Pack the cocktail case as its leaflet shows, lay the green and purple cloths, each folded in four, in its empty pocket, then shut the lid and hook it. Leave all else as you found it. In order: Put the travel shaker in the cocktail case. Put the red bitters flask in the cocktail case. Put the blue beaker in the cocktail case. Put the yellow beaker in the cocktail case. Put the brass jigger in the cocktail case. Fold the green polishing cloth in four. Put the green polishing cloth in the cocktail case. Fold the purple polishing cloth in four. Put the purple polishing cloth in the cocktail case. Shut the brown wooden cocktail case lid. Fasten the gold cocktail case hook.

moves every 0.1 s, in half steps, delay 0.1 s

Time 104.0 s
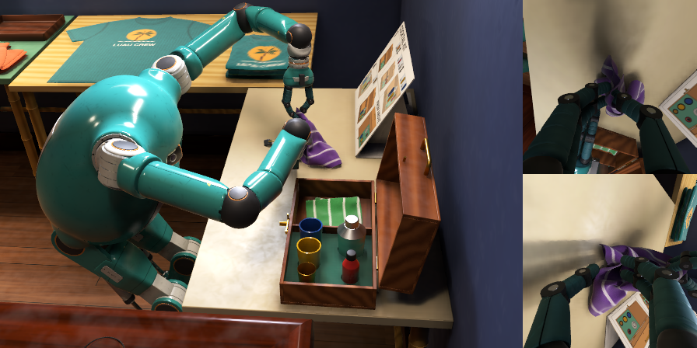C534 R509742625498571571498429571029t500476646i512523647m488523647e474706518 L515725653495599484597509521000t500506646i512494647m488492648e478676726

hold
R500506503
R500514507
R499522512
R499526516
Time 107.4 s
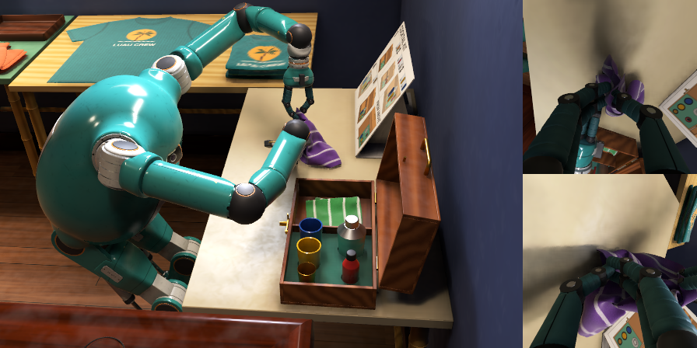C534 R509747634497571571497429571000t500497644i512504645m488504646e478709525 L515725653495599484597509521000t500506646i512494647m488492648e478676726

R494482498494488498500t500485501i500513501m500514501
R492486501490480498500i500508501
R490488508487474498500
R490490510487472498500
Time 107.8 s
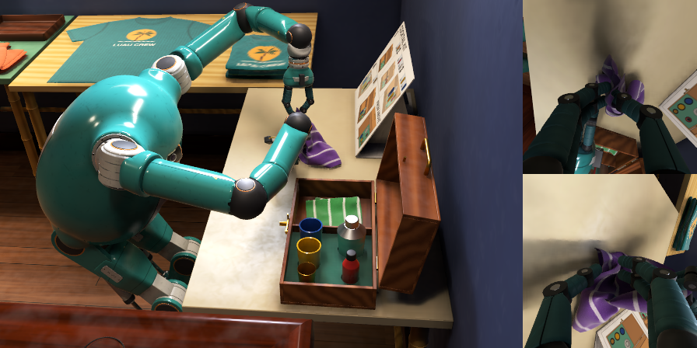C534 R508744633493573568492432572022t500480645i512519646m488519646e479706527 L515725653495599484597509521000t500506646i512494647m488492648e478676726

R488492511487472498500
R489494509488474496500
R493496507490480498500
R497496505492488497500
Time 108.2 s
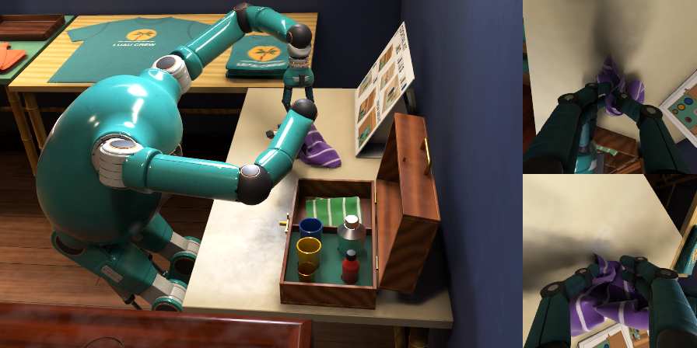C534 R505742635481580557474440575028t500477645i512522646m488522646e482703536 L515725653495599484597509521000t500506646i512494647m488492648e478676726

hold
hold
hold
R500504503
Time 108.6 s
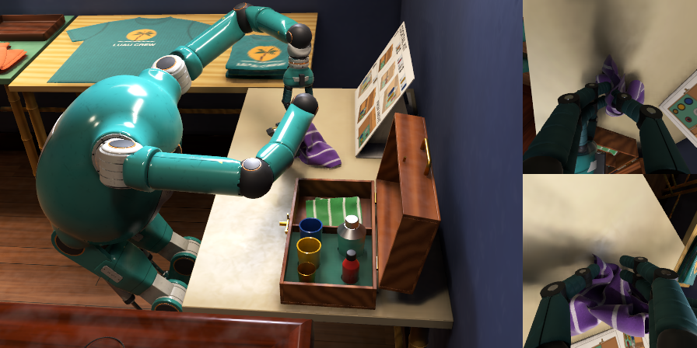C534 R504742636479582553469443576028t500477645i512522646m488522646e483701538 L515725653495599484597509521000t500506646i512494647m488492648e478676726

R501508508
R500516514
R500522517
R501528513
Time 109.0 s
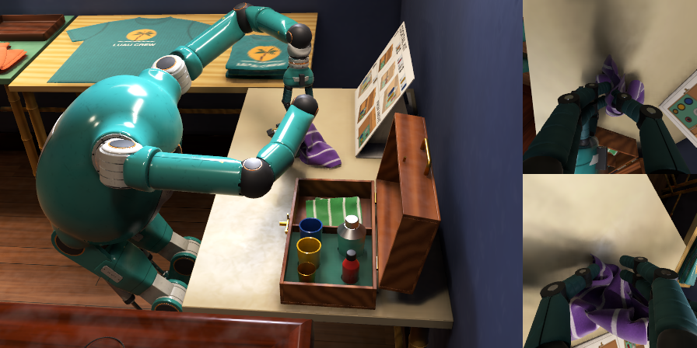C534 R504744638478582553469443576028t500477645i512522646m488522646e483702540 L515725653495599484597509521000t500506646i512494647m488492648e478676726

R503530507500500500500
R500528503
R499522502
R500516500
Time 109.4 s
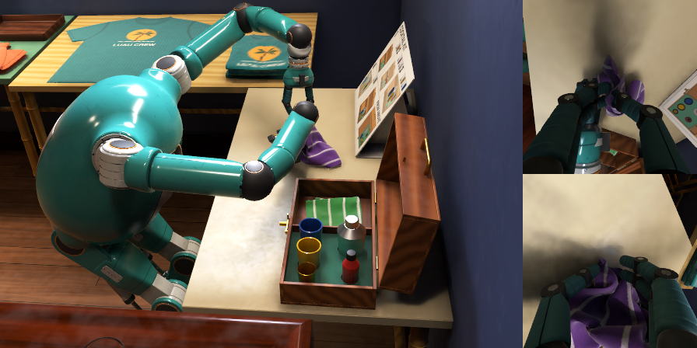C534 R505750639478582553469443576026t500479645i512522646m488522646e483705542 L515725653495599484597509521000t500506646i512494647m488492648e478676726

hold
R499506502t500495502
Rt500493503
Rt500492503
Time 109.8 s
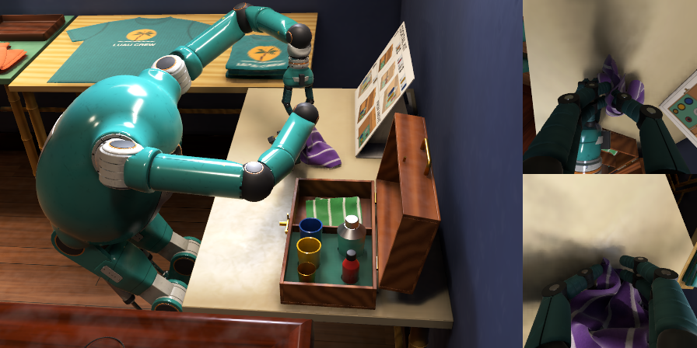C534 R505751639479582553469443576023t500481644i512522646m488522646e483706541 L515725653495599484597509521000t500506646i512494647m488492648e478676726

Rt500492503
Rt500491503
hold
Rt500490503
L502496501498502499500
R499506502t500489503 L502488501498504499500
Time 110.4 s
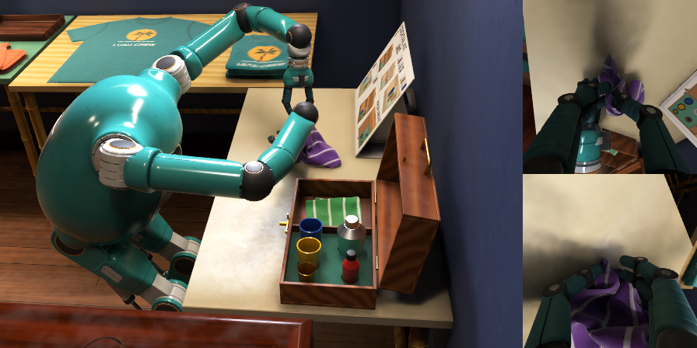C534 R505750639479582553469443576025t500480644i512522646m488522646e483706542 L514725653495599484597508521000t500506646i512494647m488492648e478676726

L500476503500508497500
Rt500489503 L502462504500514497500e495482497
Rt500489503 L502454504500516497500
R500506500t500488503 L502452504500516497500
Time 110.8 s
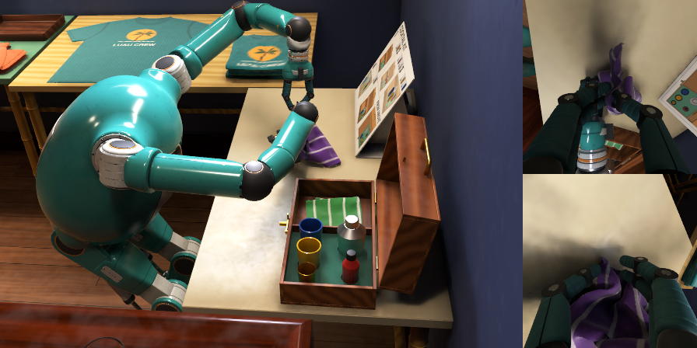C534 R505750639479582553469443576026t500479645i512522646m488522646e483706542 L515719654495598483599507513000t500506646i512494647m488492648e477674726

L502458504500514497500
L502470504500510497500
Rt500489503 L502484501500506497500
R500506497 L500494500
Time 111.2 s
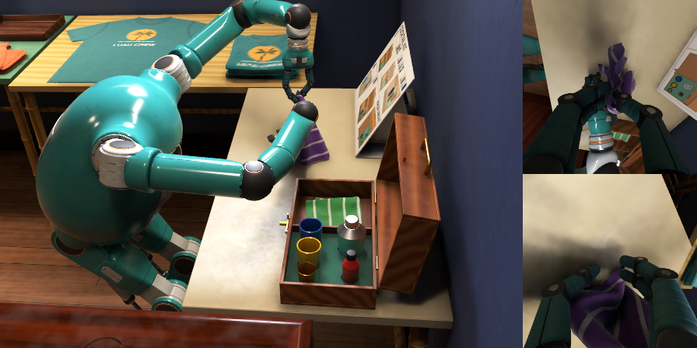C534 R505750640479582553469443576027t500477645i512522646m488522646e483705542 L515712654496598483600505505000t500506646i512494647m488492648e477671725

hold
Rt500489502
hold
hold
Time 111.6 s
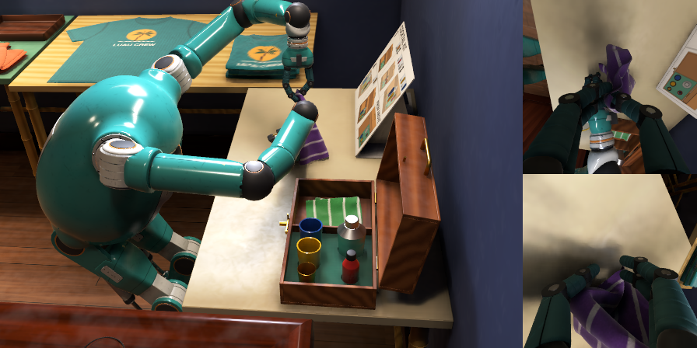C534 R505749640479582553469443576028t500477646i512522646m488522646e483705542 L515711654497599483600504503000t500505646i512495647m488493647e477671725

R501506498
hold
hold
R501508496
Rt500491501
